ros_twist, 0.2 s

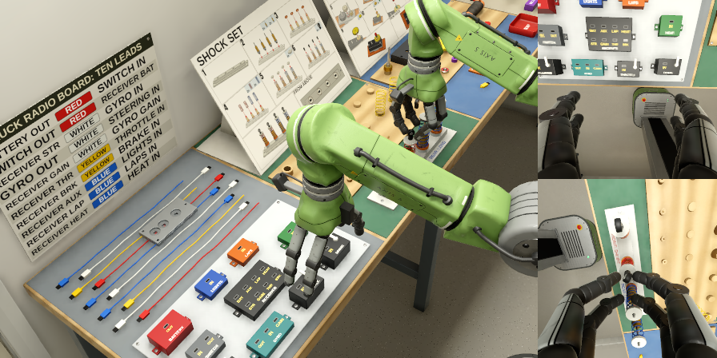R 519 -98 113, 0 0 -100, 99 -13 0, 15, tips 18 -16 146, 18 15 146, -18 12 146, -18 -13 146. L 472 311 152, 0 0 -100, 0 -100 0, 126, tips 18 74 147, 18 -74 147, -18 -74 147, -18 74 147. Base. Camera 117 815 910, 49 -54 -69, -79 -61 -8

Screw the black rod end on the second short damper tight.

right_twist: {linear: {x: 0.035, y: 0.007, z: 0.001}, angular: {x: 0.00, y: 0.01, z: 2.16}}
right_gripper: {position: 0.022}
right_thumb: {thumb_x: 0.000, thumb_y: 0.008, thumb_z: 0.000}
right_index: {index_x: 0.000, index_y: -0.006, index_z: 0.000}
right_middle: {middle_x: 0.000, middle_y: 0.000, middle_z: 0.000}
right_ring: {ring_x: 0.000, ring_y: 0.000, ring_z: 0.000}
left_twist: {linear: {x: 0.000, y: 0.000, z: 0.000}, angular: {x: 0.00, y: 0.00, z: 0.00}}
left_gripper: {position: 0.126}
left_thumb: {thumb_x: 0.000, thumb_y: 0.000, thumb_z: 0.000}
left_index: {index_x: 0.000, index_y: 0.000, index_z: 0.000}
left_middle: {middle_x: 0.000, middle_y: 0.000, middle_z: 0.000}
left_ring: {ring_x: 0.000, ring_y: 0.000, ring_z: 0.000}
cmd_vel: {linear: {x: 0.000, y: 0.000}, angular: {z: 0.00}}
